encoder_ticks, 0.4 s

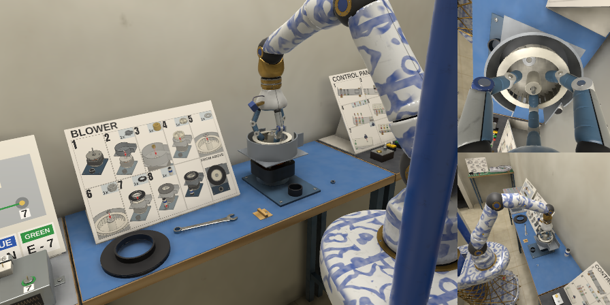R joints -16 27 -7 90 4 63 8, 540 94 975, 0 1 -100, 100 1 0, 44, tips 0 -30 147, 26 15 146, -26 15 146. Torso joints 495. Base. Camera -359 518 1351, 88 -28 -39, -33 -94 -7
1867,2354,1970,3072,2093,2769,2135,44,0,-30,147,26,15,146,-26,15,146,495,0,0,2048

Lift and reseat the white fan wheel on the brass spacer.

1867,2353,1971,3073,2093,2767,2134,23,0,-18,147,16,9,146,-16,9,146,495,0,0,2048
